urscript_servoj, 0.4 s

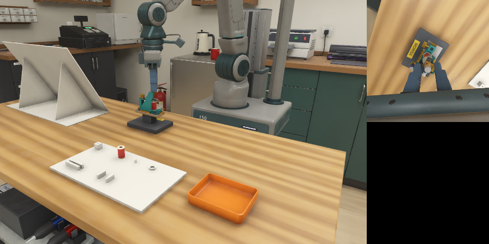R joints 20 6 0 122 0 52 35, 413 -128 147, 0 0 -100, 82 57 0, 23. Torso joints 453. Base. Camera 1090 414 353, -79 -50 -36, -54 84 1
servoj([0.3520, 0.1057, 0.0025, 2.1335, 0.0003, 0.9050, 0.6194])
rq_move(201)
set_torso([0.453])
set_base([0.000, 0.000, 0.0000])

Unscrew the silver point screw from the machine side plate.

servoj([0.2780, 0.1058, -0.0767, 2.1340, 0.0132, 0.9039, 1.5824])
set_base([0.000, 0.000, 0.0003])
